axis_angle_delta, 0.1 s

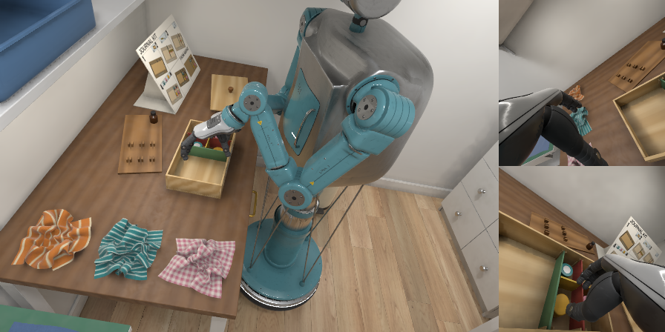R 338 -154 93, 2 -1 -100, 76 -65 3, 40, tips 15 19 125, 21 74 126, 4 74 126. L 401 92 244, -1 0 -100, -100 0 1, 96, tips 15 12 123, 21 -106 124, 4 -106 125. Base. Camera 465 742 853, -20 -69 -70, -98 15 14

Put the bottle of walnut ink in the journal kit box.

right position: 2.3 -1.9 1.2; rotation: 0.42 0.35 0.83 0.9; gripper: 3.6; thumb: 0.0 0.1 0.0; index: 0.0 -0.2 0.0; middle: 0.0 -0.1 0.0
left position: 0.0 0.0 0.0
